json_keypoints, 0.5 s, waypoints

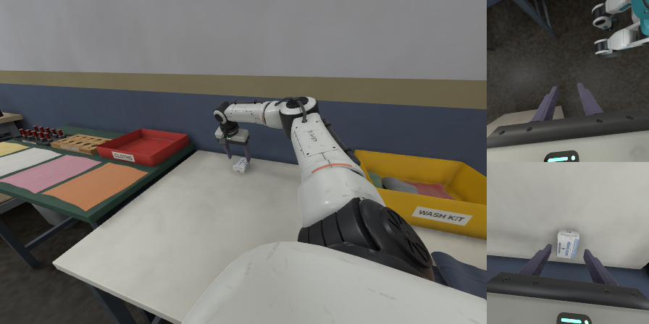R 433 -762 74, 0 -44 -90, 100 2 -1, 83. L 365 315 221, 15 -10 -98, -99 -1 -15, 51. Base. Head -66 29. Camera 108 -83 459, 36 -80 -48, -91 -41 0
{"right": {"points": [432.7, -708.8, 181.6, 381.9, -763.2, 74.5, 484.3, -760.7, 73.6]}, "left": {"points": [347.4, 327.4, 339.0, 330.3, 315.1, 215.7, 400.3, 315.6, 226.2]}, "base": [0.0, 0.0, 0.000], "head": [-1.150, 0.499]}

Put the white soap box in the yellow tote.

{"right": {"points": [430.7, -736.6, 128.9, 383.1, -791.3, 21.3, 481.5, -787.9, 21.1]}, "left": {"points": [346.7, 327.3, 339.6, 329.6, 315.0, 216.3, 399.6, 315.5, 226.8]}}
